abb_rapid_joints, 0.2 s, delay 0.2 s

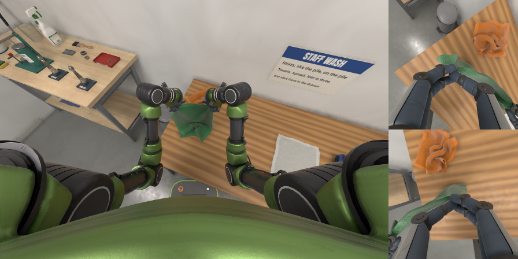R joints -11 11 133 27 -98 140, 514 -91 1106, 29 0 -96, -46 -88 -14, 0, tips 0 -2 141, 12 2 143, -12 8 145. L joints -11 11 133 27 -99 140, 513 92 1106, 29 0 -96, 46 -88 14, 0, tips 0 1 141, 12 -4 144, -12 -2 144. Torso joints 678. Base. Head 0 63. Camera 96 0 1663, 45 0 -89, 0 -100 0
T_ROB_R: MoveAbsJ [-11.4,10.7,132.6,27.3,-98.5,139.7], vmax, fine, tool0;
T_ROB_R: g_MoveTo 0.0;
T_ROB_R: Set_thumb [0.0,-1.9,140.5];
T_ROB_R: Set_index [11.5,2.4,143.4];
T_ROB_R: Set_middle [-11.5,7.7,145.3];
T_ROB_L: MoveAbsJ [-11.3,10.6,132.8,27.1,-98.5,139.8], vmax, fine, tool0;
T_ROB_L: g_MoveTo 0.0;
T_ROB_L: Set_thumb [0.0,1.1,140.7];
T_ROB_L: Set_index [11.5,-3.6,144.4];
T_ROB_L: Set_middle [-11.5,-2.5,143.9];
Set_torso [677.7];
Set_base [0.0,0.0,0.0];
Set_head [-0.1,63.0];

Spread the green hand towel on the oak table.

T_ROB_R: MoveAbsJ [-12.5,10.6,138.0,25.5,-99.9,142.0], vmax, fine, tool0;
T_ROB_R: Set_thumb [0.0,11.1,133.0];
T_ROB_R: Set_index [11.5,-7.6,137.7];
T_ROB_R: Set_middle [-11.5,-7.7,137.8];
T_ROB_L: MoveAbsJ [-12.5,10.5,138.3,25.2,-100.0,141.6], vmax, fine, tool0;
T_ROB_L: Set_thumb [0.0,-12.5,132.8];
T_ROB_L: Set_index [11.5,9.6,137.6];
T_ROB_L: Set_middle [-11.5,9.2,137.3];
Set_base [-0.1,-0.1,0.0];
